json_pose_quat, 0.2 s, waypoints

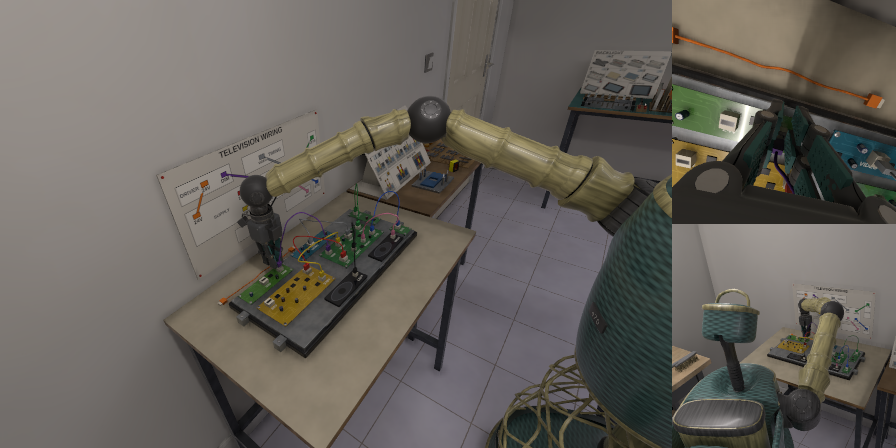R 972 -188 72, -1 0 -100, -43 -90 1, 13. Base. Camera 584 549 718, 20 -81 -55, -98 -20 -7
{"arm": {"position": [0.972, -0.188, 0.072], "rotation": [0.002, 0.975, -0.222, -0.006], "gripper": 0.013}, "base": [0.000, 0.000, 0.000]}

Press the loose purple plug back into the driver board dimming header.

{"arm": {"position": [0.976, -0.190, 0.070], "rotation": [-0.001, 0.975, -0.222, -0.006], "gripper": 0.010}}
